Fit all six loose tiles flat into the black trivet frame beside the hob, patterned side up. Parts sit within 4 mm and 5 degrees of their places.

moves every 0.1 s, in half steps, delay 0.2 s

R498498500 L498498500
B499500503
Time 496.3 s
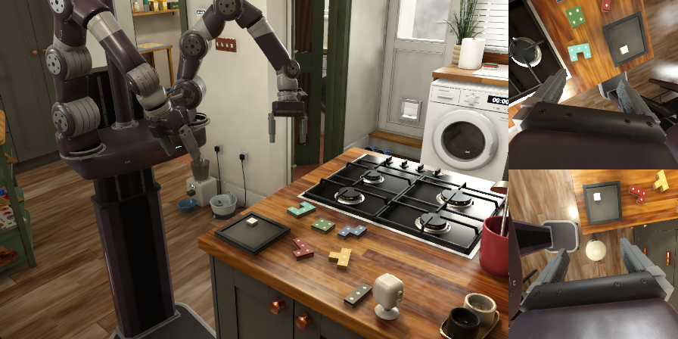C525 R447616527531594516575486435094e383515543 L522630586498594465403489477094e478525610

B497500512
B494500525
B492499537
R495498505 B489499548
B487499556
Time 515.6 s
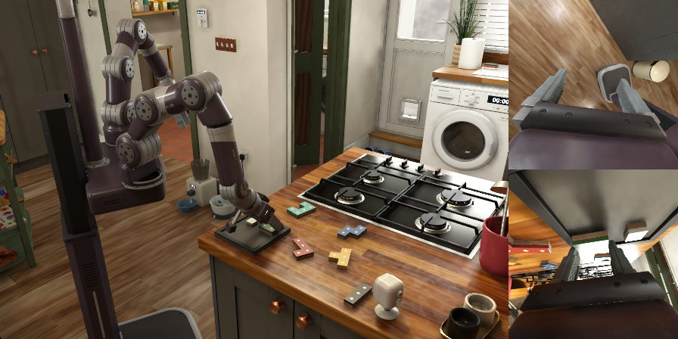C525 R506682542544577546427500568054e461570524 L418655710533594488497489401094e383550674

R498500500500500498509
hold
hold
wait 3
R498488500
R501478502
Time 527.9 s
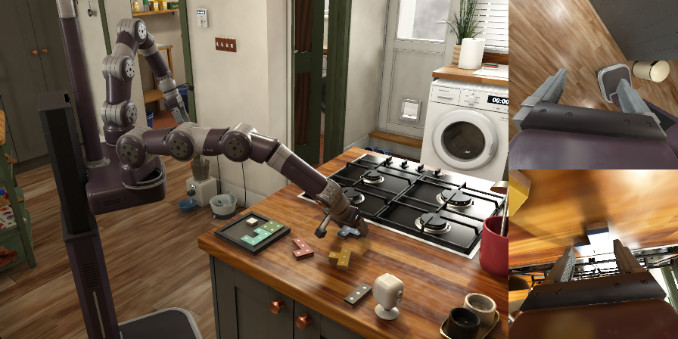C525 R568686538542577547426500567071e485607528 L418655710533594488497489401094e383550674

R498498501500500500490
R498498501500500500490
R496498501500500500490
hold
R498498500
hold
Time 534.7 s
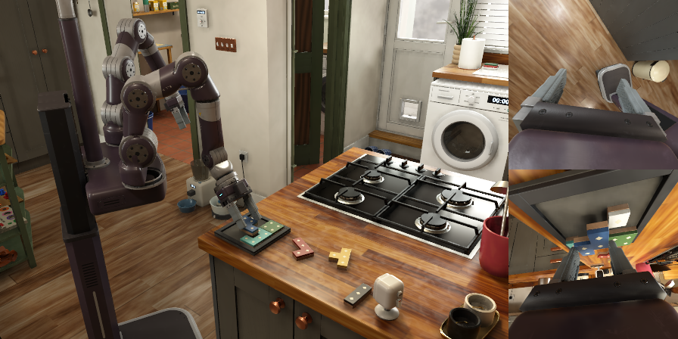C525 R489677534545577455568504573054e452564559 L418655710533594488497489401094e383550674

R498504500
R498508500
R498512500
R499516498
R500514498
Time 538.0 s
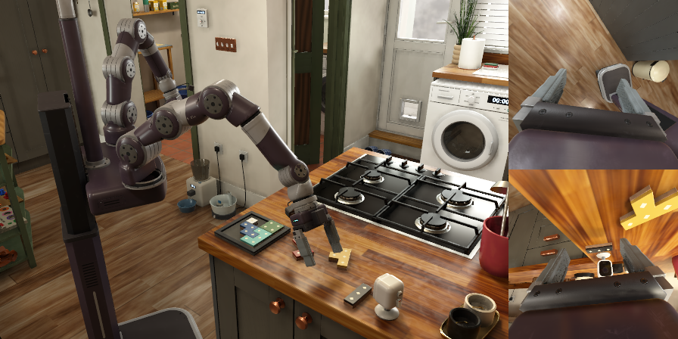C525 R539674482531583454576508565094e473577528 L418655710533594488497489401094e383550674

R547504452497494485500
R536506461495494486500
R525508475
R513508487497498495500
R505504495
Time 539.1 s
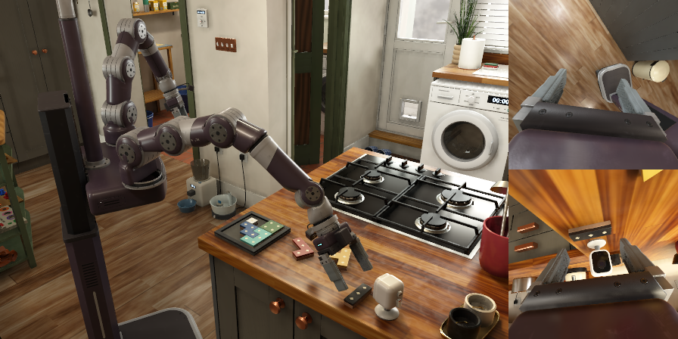C525 R554678466544578454572500569094e477593518 L418655710533594488497489401094e383550674

R510520486500498500500
R510522486500496500500
R504520491
R501518494
R500512498
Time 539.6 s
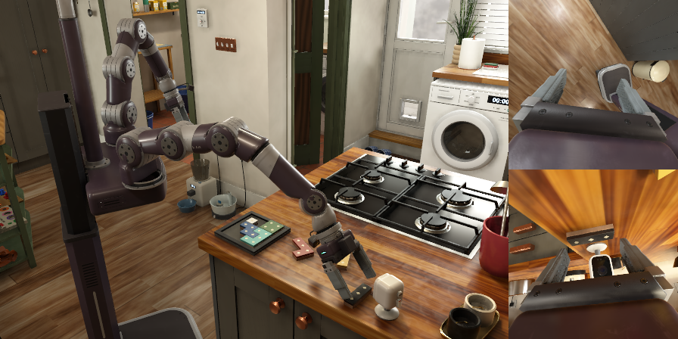C525 R556683464544578456571500571094e478600516 L418655710533594488497489401094e383550674

R498508500
hold
hold
R498498501
R498498501500500500460
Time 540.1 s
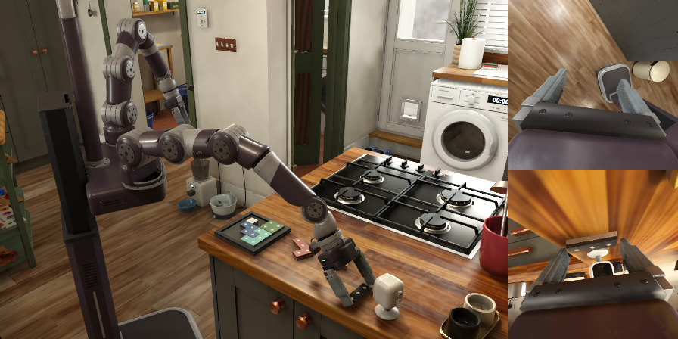C525 R557686463544578456571500571094e479603515 L418655710533594488497489401094e383550674

R498498501500500500460
R498496500500500500460
R498496500500500498490
R498496501500500498490
R498498501500500500490
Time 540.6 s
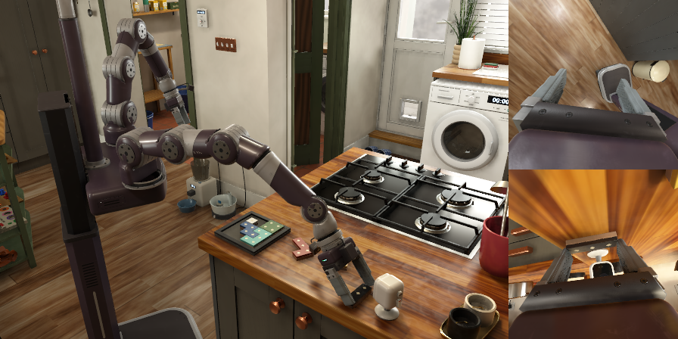C525 R557686463544578456571500571082e479604515 L418655710533594488497489401094e383550674

hold
hold
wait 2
R498484501
R495470503
R487454511502500500500
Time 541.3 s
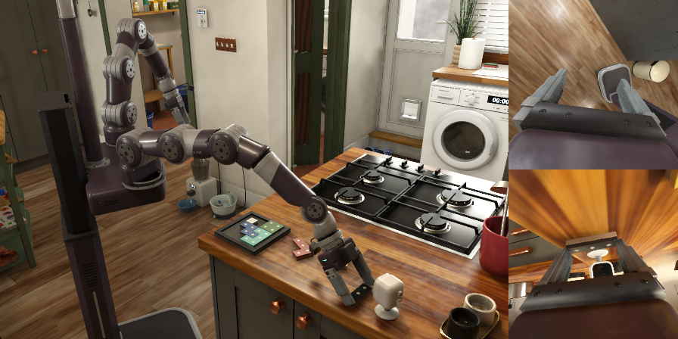C525 R557686463544578456571500571082e479604515 L418655710533594488497489401094e383550674

R473444524503500503500
R454448546504502507500
R436460569507504512500
R425472581507504514500
R422482582505504512500
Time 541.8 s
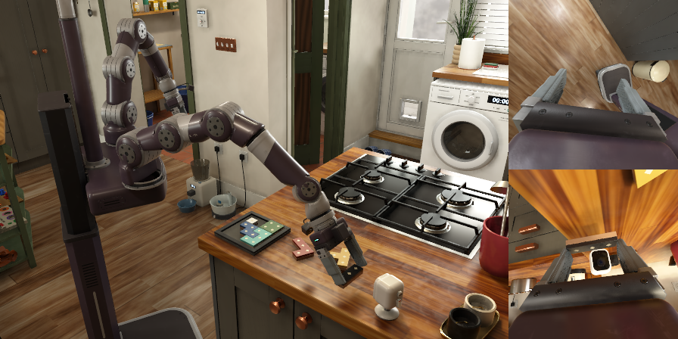C525 R550675470542580458571500570082e476589518 L418655709533594488497489401094e383550674

R420490583503504511500
R420494582502504511500
R420494582500504508500
R420496582499502506500
R423500580497502503500
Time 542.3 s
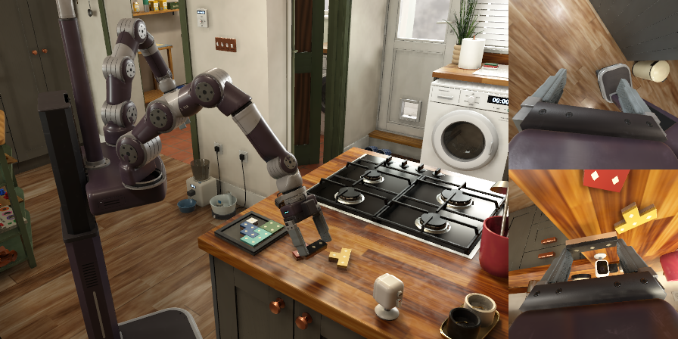C525 R530670492533585458573505568082e468570530 L418655710533594488497489401094e383550674

R423502580497502503500
R423502578496500501500
R423502578497498497500
R421504580497496495500
R421506578497496495500
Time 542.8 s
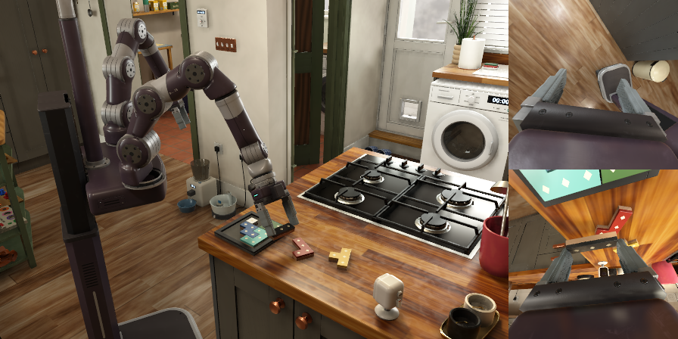C525 R511669514532583454574509567082e459561544 L418655710533594488497489401094e383550674

R426506577499496494500
R428508575500494492500
R432512568502494492500
R440514560502494492500
R451514548503494495500
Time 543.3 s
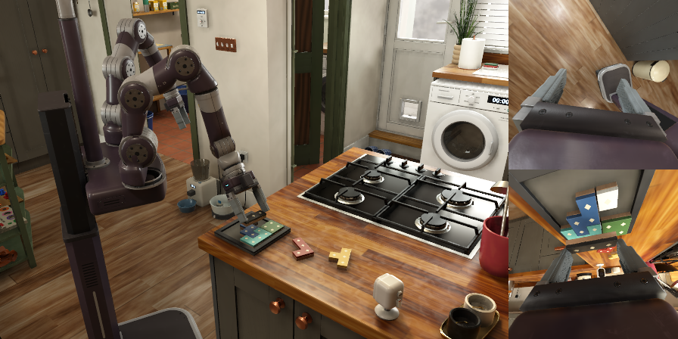C525 R491671536540579454571505571082e448559558 L418655710533594488497489401094e383550674

R464516537503494495500
R476516523
R487514511
R495508503
hold
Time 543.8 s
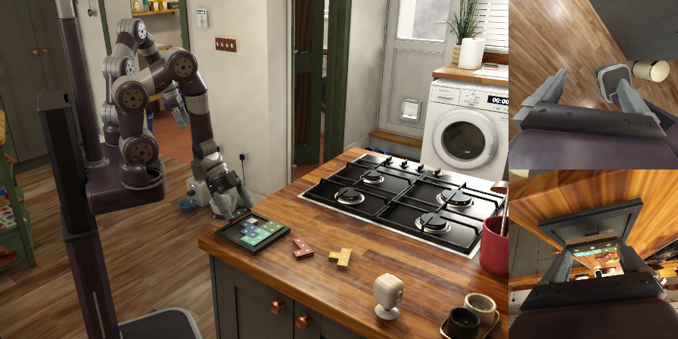C525 R481675546546577457568500574082e443561566 L418655710533594488497489401094e383550674

hold
hold
hold
hold
R500500498
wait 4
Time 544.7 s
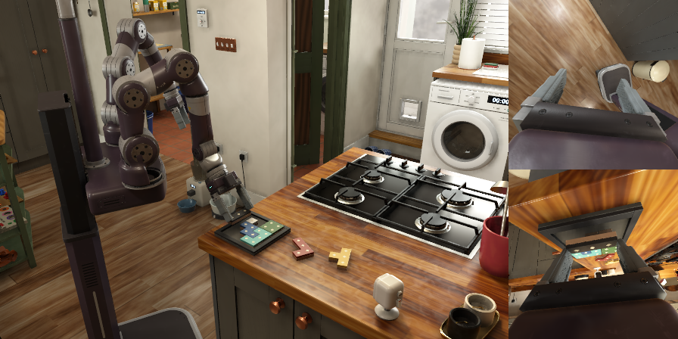C525 R481676547546578457568500574082e443562567 L418655710533594488497489401094e383550674

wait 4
R500502498500500498500
R501504496499500498500
R500506498
R500506498
R499508498
R499510498
R498512500
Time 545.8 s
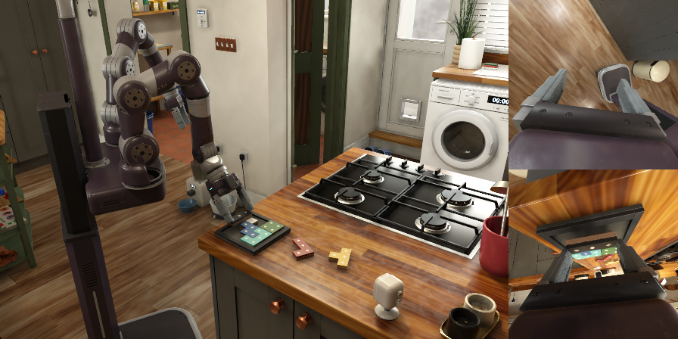C525 R482677546547577456568500573082e445564567 L418655710533594488497489401094e383550674

R498514500
R499514498
R500510498
R498506500
R499504498500500500510
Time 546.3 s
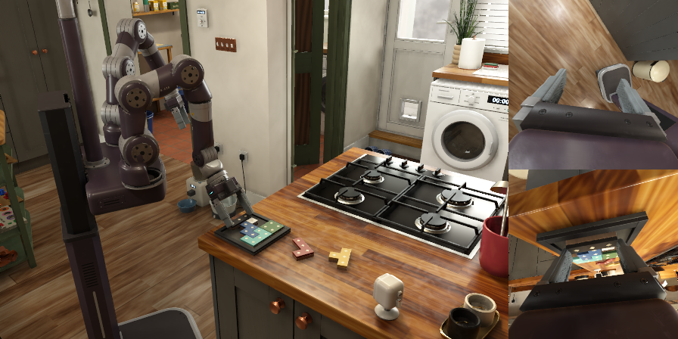C525 R482681546547577456568500574082e447568568 L418655710533594488497489401094e383550674

R499502498500500500509
hold
hold
hold
hold
R500488498
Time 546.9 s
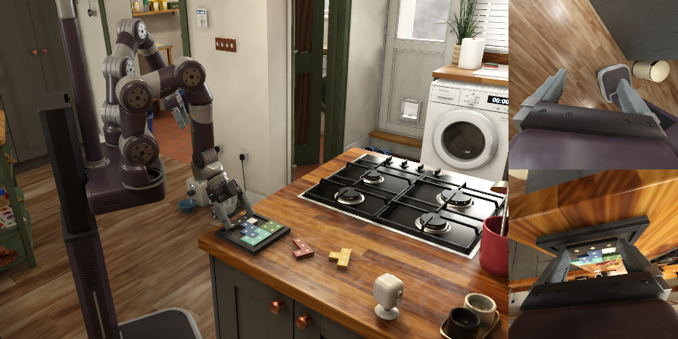C525 R482682546547577456568500574091e447569569 L418655710533594488497489401094e383550674

R505476495
R520470484500506500500
R542470471502512500500
R564476458501518502500
R580480450501522502488
R585488447502524500500
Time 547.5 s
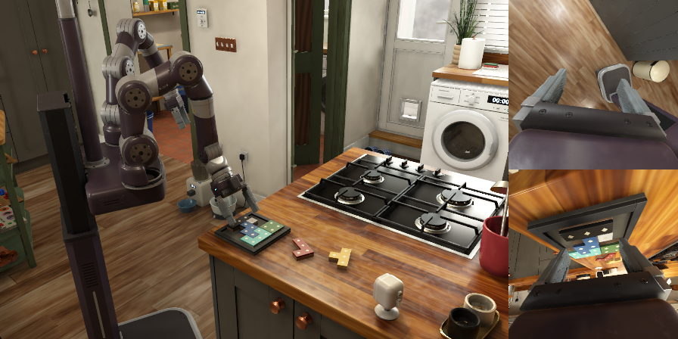C525 R486677543545577455571500571091e447564565 L418655710533593488497489401094e383550674

R587492445502524500487
R585494447502524500500
R583498448504524501488
R575500452502520499500
R566502458502518499488
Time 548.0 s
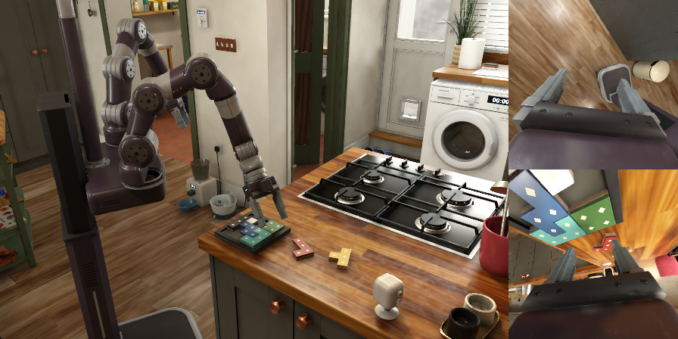C525 R509674529532579448585501553067e461565556 L418655710533594488497489401094e383550674

R551504467502514499500
R539508476500510500500
R524510485500508500500
R513508491
R505504497
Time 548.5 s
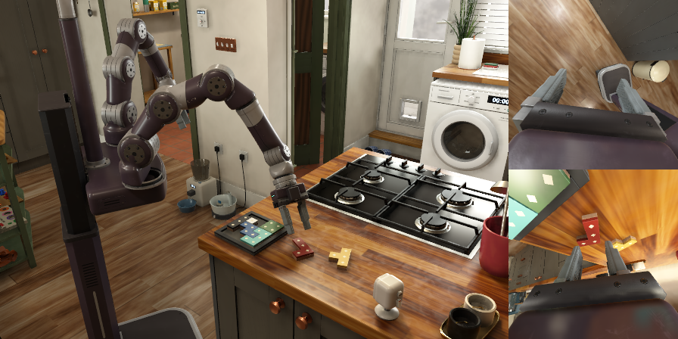C525 R525676518522581446592500539043e471572551 L418655710533594488497489401094e383550674

R500500500
hold
hold
hold
R500506492
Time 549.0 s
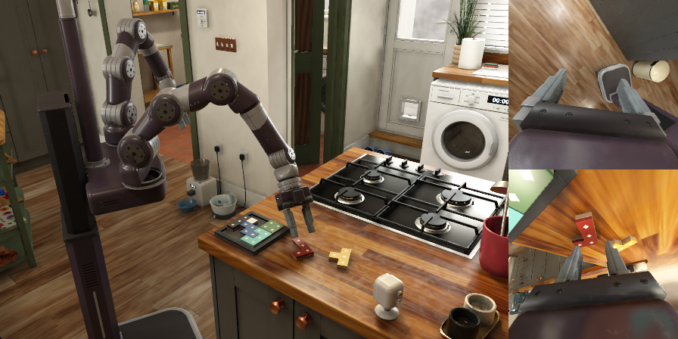C525 R527677517522581446593500537043e473574550 L418655710533594488497489401094e383550674

R499514485
R500518482
R500520482
R499520487
R498516493
R499510498
